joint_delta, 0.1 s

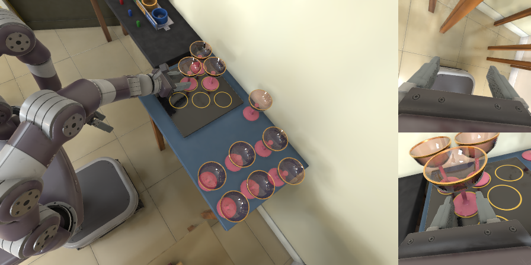R joints -31 27 42 66 64 -34 136, 646 37 850, 91 -4 -42, -4 -100 0, 44. L joints 14 9 73 111 -40 -41 -149, 304 154 628, 40 -33 -85, 6 -92 39, 94. Torso joints 524. Base. Camera 367 -372 1515, 28 27 -92, 82 -56 9

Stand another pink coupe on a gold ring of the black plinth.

R492456528537495480521500 B500500500
